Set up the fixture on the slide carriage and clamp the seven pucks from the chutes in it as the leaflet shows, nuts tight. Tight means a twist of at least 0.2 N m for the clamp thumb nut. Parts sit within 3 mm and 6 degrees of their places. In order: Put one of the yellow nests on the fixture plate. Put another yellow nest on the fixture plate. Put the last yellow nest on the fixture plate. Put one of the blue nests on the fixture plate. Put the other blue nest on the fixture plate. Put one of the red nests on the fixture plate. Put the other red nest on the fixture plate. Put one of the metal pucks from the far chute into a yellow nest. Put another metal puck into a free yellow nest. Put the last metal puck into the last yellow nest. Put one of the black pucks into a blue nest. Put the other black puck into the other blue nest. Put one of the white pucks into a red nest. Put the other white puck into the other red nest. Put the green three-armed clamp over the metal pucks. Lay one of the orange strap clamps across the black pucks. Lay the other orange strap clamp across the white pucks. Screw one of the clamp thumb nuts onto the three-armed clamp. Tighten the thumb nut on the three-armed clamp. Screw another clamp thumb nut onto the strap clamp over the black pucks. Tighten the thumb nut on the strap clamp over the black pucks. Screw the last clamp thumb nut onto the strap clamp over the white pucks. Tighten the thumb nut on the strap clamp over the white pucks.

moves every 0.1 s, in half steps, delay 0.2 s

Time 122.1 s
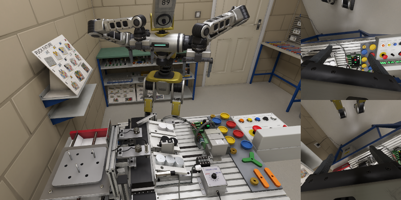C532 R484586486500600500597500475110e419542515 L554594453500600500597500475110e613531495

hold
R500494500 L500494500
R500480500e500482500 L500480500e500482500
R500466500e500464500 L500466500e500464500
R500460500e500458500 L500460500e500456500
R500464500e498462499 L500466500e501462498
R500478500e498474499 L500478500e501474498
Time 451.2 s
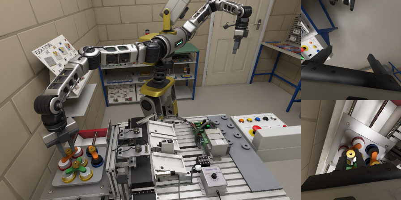C532 R416627362500600500578500562025e431558431 L632584520500600500552500585110e609521588

R500500500500516500500
R500500500500454500500e497510501
R499500502500408500500
R500500500500388500500
R500500500500384500500e498510504
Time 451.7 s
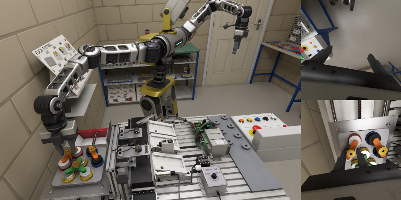C532 R416628362500600500598500522032e431557431 L632584520500600500552500585110e609521588

R500500500500384500500
R500500500500386500500
R500500500500386500500e499508502
R500500500499384502500
R500500500499384502500
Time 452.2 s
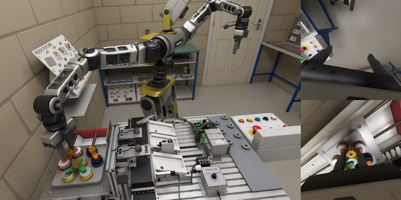C532 R416627362501600500519500598032e431559431 L632584520500600500552500585110e609521588

R500500500500384500500e499508502
R500500500500386500500
R500500500500386500500
R500500500500384500500e498512504
R500500500500384500500
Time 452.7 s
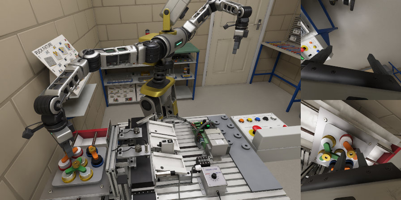C532 R416628362500600500422500563032e430561432 L632584520500600500552500585110e609521588

R498500499500386500500
R498500499500386500500
R500500500500384500500e499506502
R500500500500384500500
R500500500500384500500
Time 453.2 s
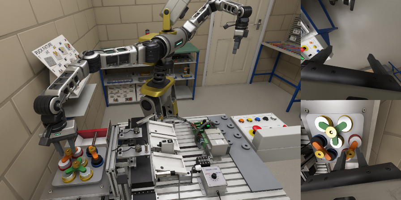C532 R415627362500600500408500460032e430562432 L632584520500600500552500585110e609521588

R500500500500384500500e499506502
R502500501500386500500
R500500500500386500500
R500500500500384500500e498506499
R500500500500384500500
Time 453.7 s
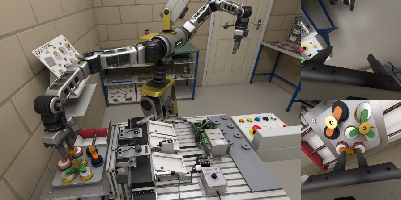C532 R416627362500600500493500400032e430564432 L632584520500600500552500585110e609521588

R500500500500384500500
R500500500500392500483
R500500500500434500500
R500500500500478500500e498506499
R500500500500496500500
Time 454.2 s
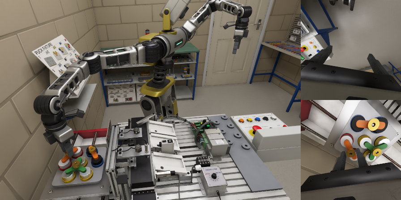C532 R415627362500600500585500447024e430564432 L632584520500600500552500585110e609521588

hold
hold
hold
hold
R500502500500548500500
R500502500500598500500
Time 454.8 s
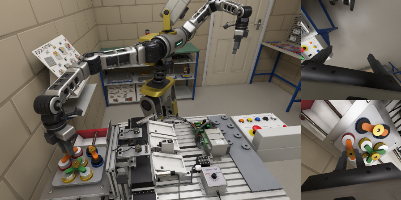C532 R416627362500600500590500456024e430565432 L632584520500600500552500585110e608521588

R500502500500614500500e499498497
R500502500500614500500
R500500500501616498500e499504497
R501502498501616498500
R501502498500616500500
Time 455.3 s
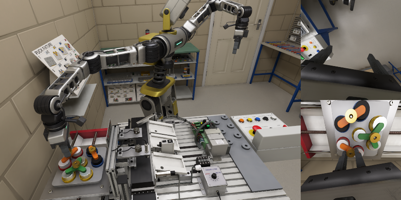C532 R415627362500600500521500402024e430564432 L632584520500600500552500585110e609521588

R501502498500616500500
R501500498500614500500e499500502
R501500498500614500500
R499500497500616500500
R499500497500616500500
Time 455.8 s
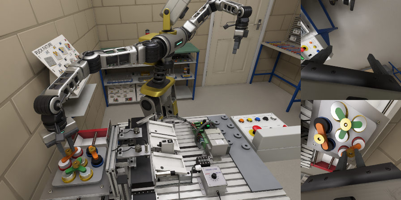C532 R416627362500600500423500436023e430563432 L632584520500600500552500585110e609521588

R499500497500616500500e501496498
R499500497500616500500
R499500497500616500500e501496498
R499500497500616500500
R497500496500616500500e502498496
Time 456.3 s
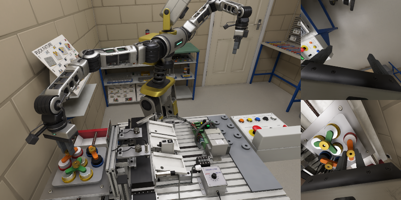C532 R416628362500600500408500539023e430561432 L632584520500600500552500585110e609521588

R497500496500614500500
R497500496500616500500
R496500498500616500500e501496498
R496500498500616500500
R496500498500616500500
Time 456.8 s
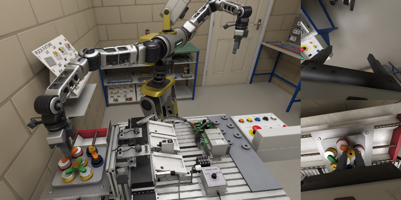C532 R416628362500600500492500600023e431560431 L632584520500600500552500585110e609521588

R498500499502616501500e504490497
R498500499502616501500
R498500499500616500500e501496498
R498500499500608500510
R498500499500566500509
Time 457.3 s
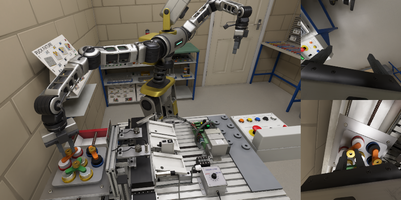C532 R416628362500600500585500553023e431558431 L632584520500600500552500585110e609521588

R500500500500522500500
R500500500500504500500
R500500500500492500500
R500500500500452500500
R500500500500408500500
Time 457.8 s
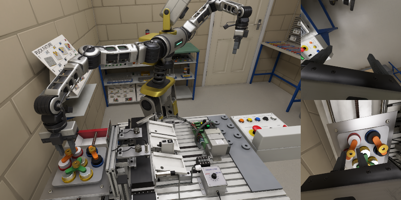C532 R416628362500600500599500515032e431557431 L632584520500600500552500585110e609521588

R500500500500388500500e497512501
R500500500500384500500
R499500502500384500500
R499500502500386500500e497510501
R500500500500386500500
